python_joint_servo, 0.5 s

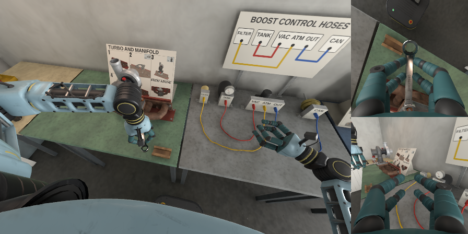R joints -22 34 18 109 122 -59 6, 445 -256 201, 58 82 -5, 82 -58 0, 18, tips 19 -17 132, 19 17 131, -19 17 131, -19 -17 131. L joints 89 62 -101 135 82 -84 13, 334 191 159, -1 3 -100, -49 87 3, 11, tips 18 14 131, 19 -13 130, -19 -14 131, -19 13 130. Torso joints 803. Base. Head 11 54. Camera 125 15 633, 57 12 -81, 20 -98 0
right.servo_j([-0.380, 0.593, 0.322, 1.894, 2.132, -1.033, 0.109])
right.gripper.move(0.018)
right.move_thumb(0.019, -0.017, 0.132)
right.move_index(0.019, 0.017, 0.131)
right.move_middle(-0.019, 0.017, 0.131)
right.move_ring(-0.019, -0.017, 0.131)
left.servo_j([1.559, 1.090, -1.754, 2.362, 1.432, -1.467, 0.229])
left.gripper.move(0.011)
left.move_thumb(0.018, 0.014, 0.131)
left.move_index(0.019, -0.013, 0.130)
left.move_middle(-0.019, -0.014, 0.131)
left.move_ring(-0.019, 0.013, 0.130)
torso.move(0.803)
base.move(0.000, 0.000, 0.000)
head.move(0.200, 0.943)

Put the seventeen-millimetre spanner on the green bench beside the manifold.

left.servo_j([1.596, 1.009, -1.692, 2.455, 1.508, -1.526, 0.419])
left.gripper.move(0.000)
left.move_thumb(0.019, 0.000, 0.125)
left.move_index(0.019, 0.009, 0.120)
left.move_middle(-0.018, 0.012, 0.117)
left.move_ring(-0.019, -0.012, 0.116)
